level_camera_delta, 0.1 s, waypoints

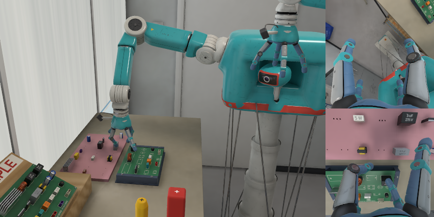R -160 586 1147, 0 100 5, 76 -3 64, 43, tips 0 -28 124, 95 0 110, 0 28 124, -95 0 110. L 349 208 906, 0 100 0, -98 0 19, 126, tips 0 73 123, 73 0 123, 0 -73 123, -73 0 123. Base. Camera 1512, 1 35 94, 100 -2 0

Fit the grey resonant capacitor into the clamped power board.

R478503538496445497501t500500500i502500498m500500500r497500498 L500500499 B500500500
